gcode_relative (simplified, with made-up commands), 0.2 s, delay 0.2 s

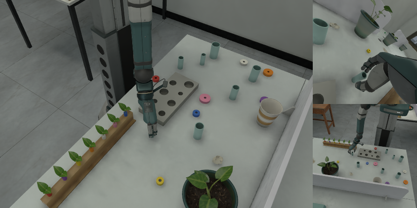R 473 -313 58, 0 1 -100, 77 -63 0, 39, tips 15 20 125, 24 73 126, 7 74 125. Base. Camera 918 -742 938, -45 46 -76, 72 70 0

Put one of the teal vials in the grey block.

G91 G1 X0.0 Y0.1 Z-0.3 A0.0 B0.0 C0.0 S26.5
M100 (thumb) -0.1 6.5 -0.8
M100 (index) 0.0 -7.2 -1.0
M100 (middle) -1.1 -4.2 -0.1
